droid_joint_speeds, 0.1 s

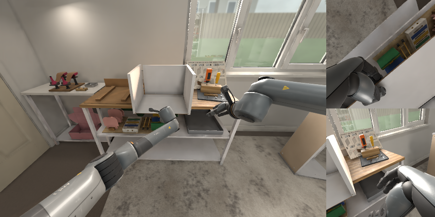R joints 110 93 -102 114 -117 48 -57, 623 -229 909, 53 48 -70, 67 -74 0, 50, tips 17 14 124, 27 80 125, 6 80 124, -16 80 121. L joints 64 9 -49 51 9 -56 -123, 834 14 779, 100 -2 1, -1 -5 100, 0, tips 18 -47 121, 25 -61 124, 6 -61 124, -14 -60 120. Torso joints 417. Base. Head 1 30. Camera 141 2 1202, 87 2 -50, 2 -100 0

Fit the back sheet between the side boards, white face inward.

[0.00, 0.00, 0.00, -0.01, 0.00, 0.00, 0.00, 0.47, 0.000, 0.000, 0.000, 0.000, 0.000, 0.000, 0.000, 0.000, 0.000, 0.000, 0.000, 0.000, 0.07, -0.03, 0.01, -0.11, 0.11, 0.05, -0.10, 1.00, 0.000, 0.000, 0.000, 0.000, 0.000, 0.000, 0.000, 0.000, 0.000, 0.000, -0.010, 0.007, 0.000, 0.000, 0.000, 0.00, 0.00, 0.00]
